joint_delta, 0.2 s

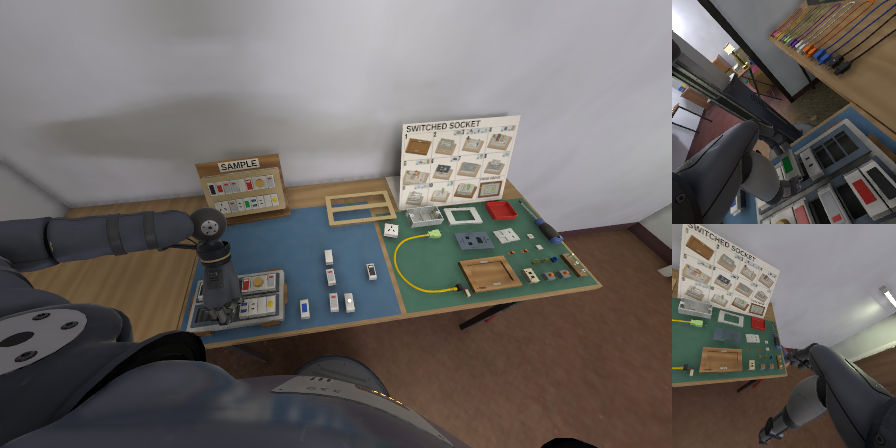R joints 88 112 -69 129 -97 73 -146, 360 -470 351, 0 0 -100, 97 -25 0, 96, tips 15 -12 123, 21 106 124, 4 106 125, -13 107 122, -28 104 102. L joints 52 79 -85 123 100 -83 -119, 235 321 82, 1 0 -100, 93 36 1, 41, tips 15 -18 124, 24 -74 125, 6 -74 125, -10 -42 58, -22 -41 52. Torso joints 753. Base. Camera 122 17 656, 59 14 -80, 23 -97 0

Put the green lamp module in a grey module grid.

R500501500500500500500500 L498498499496499501498485t500493499i500504499m500504499r500500500l500500501 B500500500
